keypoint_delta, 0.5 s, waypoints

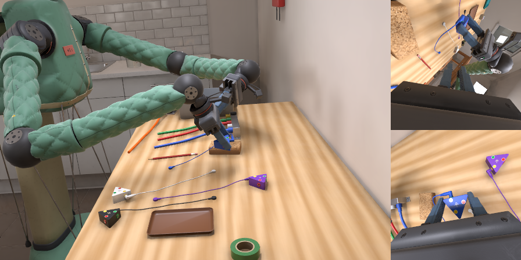R 62 421 1121, 49 86 17, -3 21 -98, 55. L 50 354 1263, -59 42 -69, -8 -88 -47, 18. Camera 524, -3 32 95, 100 8 0

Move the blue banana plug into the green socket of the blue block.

R537559512499527420463498443 L500500500
